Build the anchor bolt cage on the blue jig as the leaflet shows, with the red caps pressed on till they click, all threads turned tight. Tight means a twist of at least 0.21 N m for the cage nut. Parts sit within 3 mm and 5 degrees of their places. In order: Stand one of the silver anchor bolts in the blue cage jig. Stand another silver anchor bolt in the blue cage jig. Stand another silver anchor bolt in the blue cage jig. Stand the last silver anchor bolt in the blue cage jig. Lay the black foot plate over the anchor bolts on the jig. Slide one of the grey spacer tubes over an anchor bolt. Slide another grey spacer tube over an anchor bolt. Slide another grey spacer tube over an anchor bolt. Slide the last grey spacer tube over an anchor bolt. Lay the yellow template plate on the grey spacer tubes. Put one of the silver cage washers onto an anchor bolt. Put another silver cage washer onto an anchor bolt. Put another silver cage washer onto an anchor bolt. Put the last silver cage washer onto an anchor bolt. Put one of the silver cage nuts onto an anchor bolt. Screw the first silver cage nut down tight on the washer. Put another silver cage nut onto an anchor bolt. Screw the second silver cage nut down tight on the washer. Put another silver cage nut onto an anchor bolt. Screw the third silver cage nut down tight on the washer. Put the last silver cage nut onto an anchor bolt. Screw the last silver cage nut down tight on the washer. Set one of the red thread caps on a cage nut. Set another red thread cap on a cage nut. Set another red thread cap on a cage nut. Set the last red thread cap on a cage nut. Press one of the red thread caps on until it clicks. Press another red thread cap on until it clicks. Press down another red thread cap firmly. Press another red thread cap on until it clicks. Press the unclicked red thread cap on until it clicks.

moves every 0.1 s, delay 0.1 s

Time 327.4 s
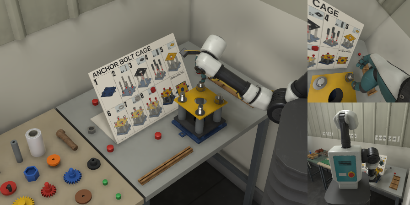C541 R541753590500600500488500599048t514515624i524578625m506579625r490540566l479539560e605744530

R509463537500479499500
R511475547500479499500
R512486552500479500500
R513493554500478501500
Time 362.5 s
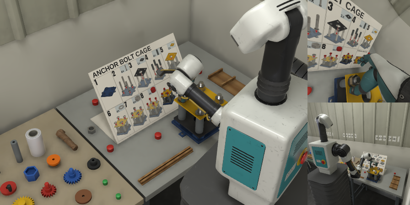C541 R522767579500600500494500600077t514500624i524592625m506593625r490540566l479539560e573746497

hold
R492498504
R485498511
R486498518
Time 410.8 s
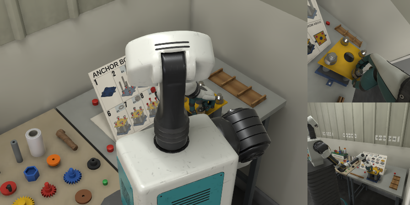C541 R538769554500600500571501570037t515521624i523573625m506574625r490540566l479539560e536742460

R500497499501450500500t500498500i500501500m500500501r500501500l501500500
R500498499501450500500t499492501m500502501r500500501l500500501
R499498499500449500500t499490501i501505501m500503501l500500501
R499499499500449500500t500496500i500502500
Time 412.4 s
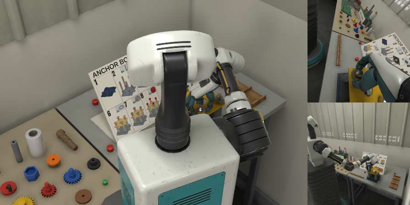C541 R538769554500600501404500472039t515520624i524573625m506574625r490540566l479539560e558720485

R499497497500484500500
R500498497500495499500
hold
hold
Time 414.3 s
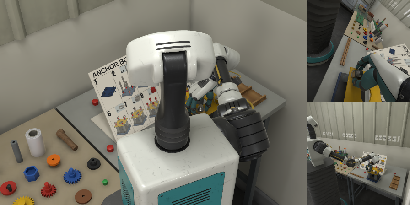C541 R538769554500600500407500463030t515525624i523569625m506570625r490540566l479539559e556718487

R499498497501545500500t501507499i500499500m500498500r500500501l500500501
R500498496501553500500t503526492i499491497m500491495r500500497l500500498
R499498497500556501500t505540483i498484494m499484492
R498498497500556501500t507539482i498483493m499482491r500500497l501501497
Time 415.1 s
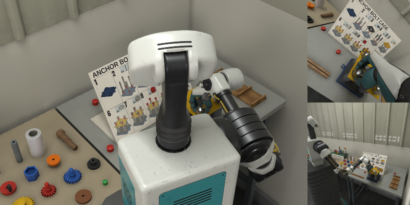C541 R538770554500600500445500583023t510529623i523565625m505567625r490540561l479540555e568740457

R499497499500561500500t511532487i498485495m500483493l500500498
R499497498500556499500t513529489i498487496m499484494r500501497l500501498
R499496498500537499500t515527490i497488496m499483493l500501498
R499496498500516499500t516524492m499484494
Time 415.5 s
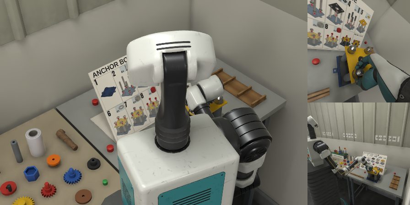C541 R538770554499600501516499599022t507530623i525565625m506568625r490541557l479541552e550745454

R500497498t518518495i497492497m499487495r500501499l500501499
Rt519518495
Rt518519494i497490497r499502499
R498497498499512499500t518524492i497486496m500486495
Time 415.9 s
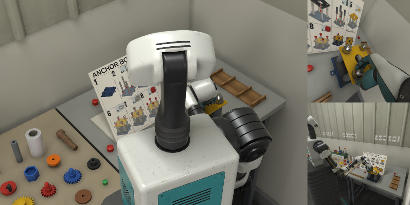C541 R538770554499600501522499598023t508529623i525566625m506567625r490542556l478542551e550745454

R498497498499529499500t518527490i496485495m500485494
R498497498499543500500i496484495m499484494
R498497498499548500500t519527490m499484493
R500497498499539499500t516526490i496485495m499482492
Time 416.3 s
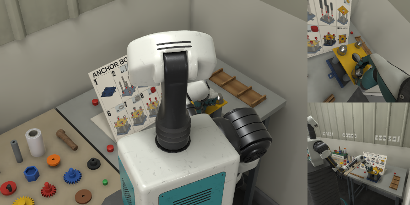C541 R538769554499600501548499588024t512529624i525567625m506569626r490543556l478542551e542744456

R502498496499522499500t506523492i497487496
Rt494509497i498488496m500478491
Rt488508498i499491498m500484495
Rt488502500
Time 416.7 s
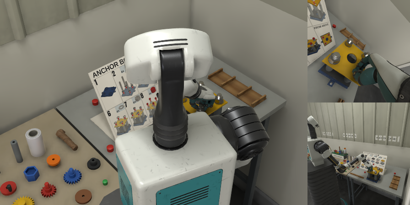C541 R537769556499600502575500566000t530551616i523559624m507566625r490543556l478542551e535741460

Rt490497502i499495498m499488496
R501499491t489488505i499500499m500493497r500499502l500499501
Rt488474508i500509501m500503499r500499504l501498505
Rt489466509i501514501m500508499r500498508
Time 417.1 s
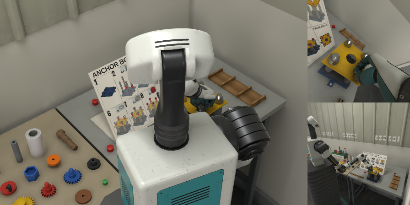C541 R537769556499600502575500566000t529552616i523562624m507567626r490542557l478541552e535741460

Rt488463509i500513501m500509500r500499505l500499503
Rt482461507i500507500l500500502
Rt481467502r500500502l500500502
Rt493493499
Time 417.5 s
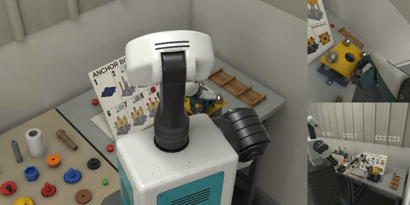C541 R538769553499600501576500565042t519519625i524575625m507575625r490541563l478540556e535742460

Rt500506500r500500502l500500502
R499498500t503510500r500500502
R499495499t503507500l501500501
R499487498
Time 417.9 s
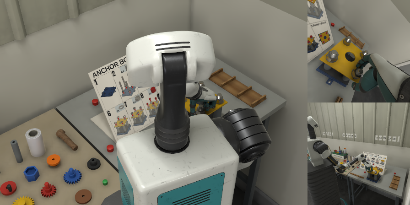C541 R538769554499600500576500565045t514516624i524576625m507576626r490541566l478540559e535741460

R499478498500499500500l501499501
R497471498500496500500
R493468499500491500500
R482472500500485500500
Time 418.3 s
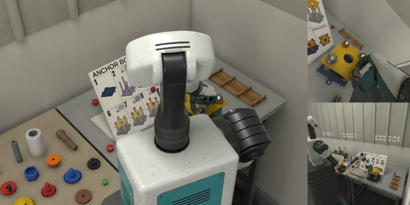C541 R537763553499600500574500567043t515518624i524576625m507576626r490541566l479539560e535741462

R471478500500481499500
R462487500500479499500
R460494499500479500500
R460503500500479500500
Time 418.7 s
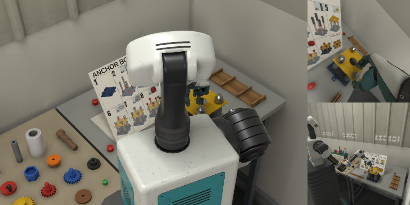C541 R526755554500600500554500584043t515518624i524576625m507576626r490541566l479539560e527739461

R462510500500478500500
R465519500500478500500
R470525499500478501500
R475530499500478501500
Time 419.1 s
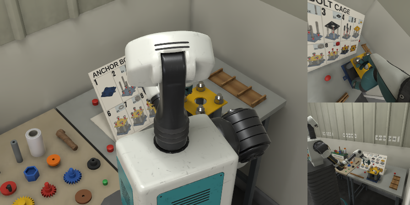C541 R512760554500600500528500596043t515518624i524576625m507576626r490541566l479539560e522740457

R479533499501478500500
R482535499501479500500
R484536499500479500500
R486536499500479500500
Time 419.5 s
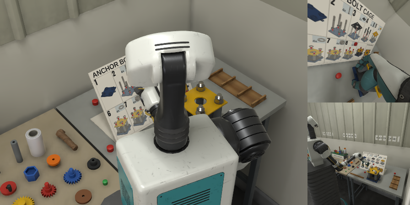C541 R504773554500600500499500600043t515518624i524576625m507576626r490541566l479539560e523742454

R487536499500479500500
R488533499500481501500
R490528499501484501500
R492520499501487500500
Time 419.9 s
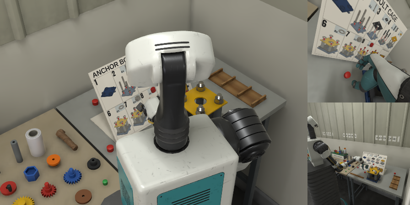C541 R500786554501600500475501597043t515518624i524576625m507576626r490541566l479539560e525742454

R494514499501491500500
R497506499500495500500
R498502499
hold
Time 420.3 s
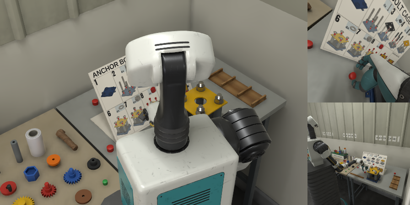C541 R497793554500600500462500593043t515518624i524576625m507576626r490541566l479539560e526742455

hold
hold
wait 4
R500504500
R501511500
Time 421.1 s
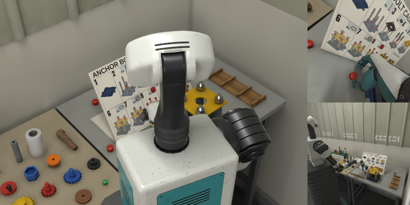C541 R497793555500600500462500593043t515518624i524576625m507576626r490541566l479539560e526742455

R502516500
R501516500
R500513499
R499509499
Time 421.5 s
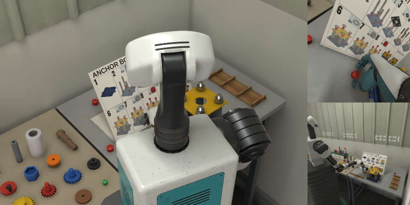C541 R498800555500600500462500593043t515518624i524576625m507576626r490541566l479539560e527742456

R499504499
R499501499
hold
hold
Rt501507500i497493500m497493500
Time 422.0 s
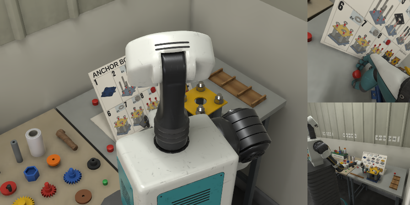C541 R498801555500600500462500593043t515518624i524576625m507576626r490541566l479539560e526742456

Rt501512500i498491501m497489500
Ri498491501m498489500
Ri499492500m500493500
hold
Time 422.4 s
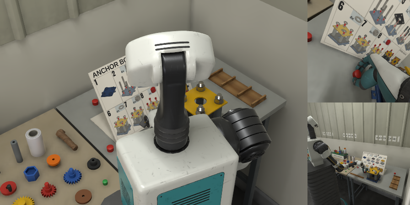C541 R498801555500600500462500593024t516528624i521567626m504566626r490541566l479539560e526742456

Rt500504500i500493498m500496499
Rt501506500i500492497m500496498
Rt501509499i500490496m500495498
Rt501512498i500490496
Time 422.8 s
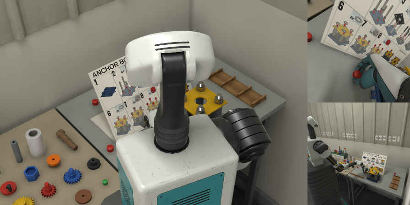C541 R498801555500600500462500593021t516527625i521563625m504562625r490541566l479539560e526742456

Rt501515497i499491497m501497499
Rt501518495i499492498m501498499
hold
hold
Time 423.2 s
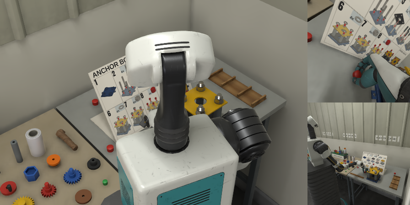C541 R498801555500600500462500593019t516528625i521563625m504562625r490541566l479539560e526742456

R500490499
R500480499
R499467499
R499459498
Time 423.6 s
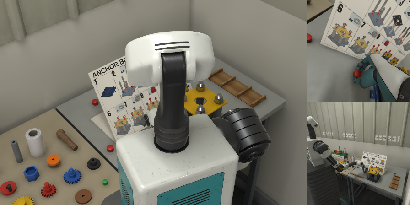C541 R498797555500600500462500593019t516529625i521564626m504563625r490541566l479539560e527742456

R499450499
R500445499
R502442499
R506442499
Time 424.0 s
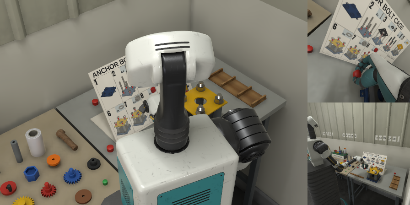C541 R498781555500600500462500593019t516529625i521564626m504563625r490541566l479539560e526742456

R516446499
R527452498
R540465498
R549477498
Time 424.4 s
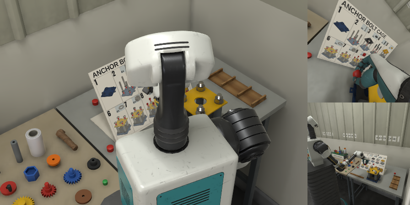C541 R505759555500600500462500593019t516529625i521564626m504563625r490541566l479539560e532741461

R554488497
R554494497
R549498497
R541501498
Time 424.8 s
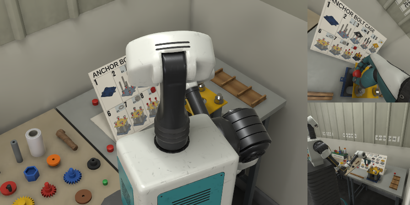C541 R523755554500600500462500593019t516529625i521564626m504563625r490541566l479539560e549741462

R530503498
R520505498
R510505499
R504504499
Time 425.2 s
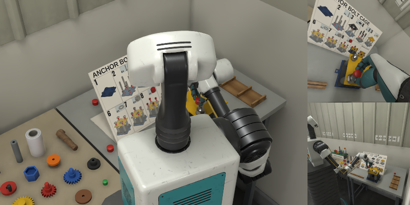C541 R537757554500600500462500593019t516529625i521564626m504563625r490541566l479539560e567738460

R500502499
R499501499
hold
hold
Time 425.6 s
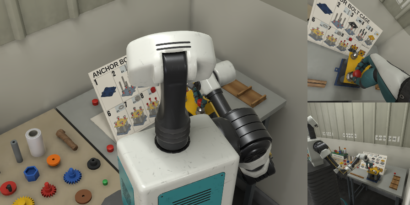C541 R538758554500600500462500593019t516529625i521564626m504563625r490541566l479539560e567739460

hold
R499501499499500500500
R500504499498500499500
R500506499
R500507499499500500500
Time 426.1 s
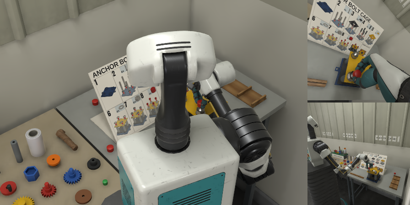C541 R538760554501600498462502593019t516529625i521564626m504563625r490541566l479539560e566739460

R499508499
R499508499
hold
R499501499
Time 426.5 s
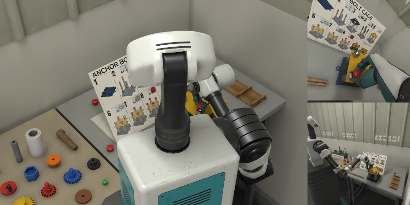C541 R538763554500600498462502593019t516529625i521564626m504563625r490541566l479539560e566739459

hold
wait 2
Rt499501500i500499500m500499500
hold
R500499499t500499500i500501500m500501500
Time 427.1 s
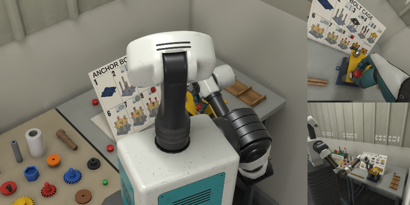C541 R538763554500600498462502593021t515528625i521564626m504563626r490541566l479539560e566739459

R500497499t501498500i500503500m500503500
R500489499t501496500i499505500m500505500
R500480499500501500500t500489499i500512499m501512499
R504473502501506499500t499491499i502508500m501509500
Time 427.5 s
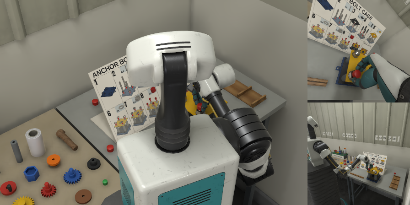C541 R538762554501600498462502593029t516525625i521569626m504568626r490541566l479539560e566739460

R510471504502511499500t499495499m501505500
R518471508503516498500i502500500m501501500
R524470511503519498500
R528470513503521498500
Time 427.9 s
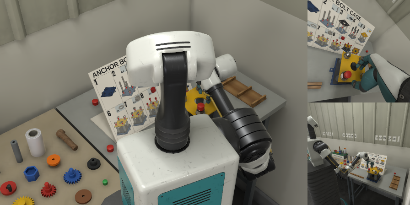C541 R544750557502600501481500598042t515518624i524575626m506575625r490541566l479539560e568736464

R529470514503521498500
R530471514503521497500
R529471514503521497500t500501500
R529471514503521496500
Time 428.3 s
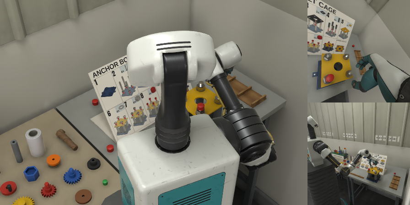C541 R556739563505600503509496600042t515518624i524575626m506575625r490541566l479539560e569732470

R529470514502521496500
R530470514502521496500
R530470514502521496500
R530471514502522496500
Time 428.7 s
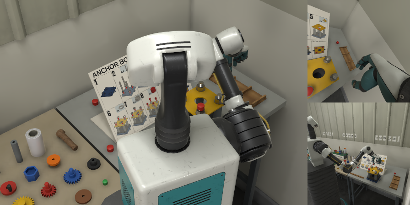C541 R568728569511599504536493593042t515519624i524575626m506575625r490541566l479539560e566725478

R529471514501521496500
R529471514501521495500
R529470514501521495500
R529470514501522495500
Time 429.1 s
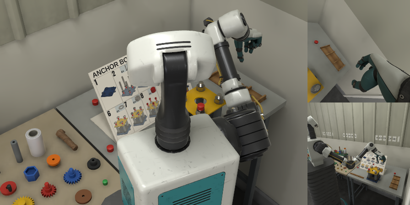C541 R579719574516599501557490581042t515519624i524575625m506575625r490541566l479539560e562719485

R529470514501521496500
R530471515500521496500
R529471514500520496500
R526473512500519496500
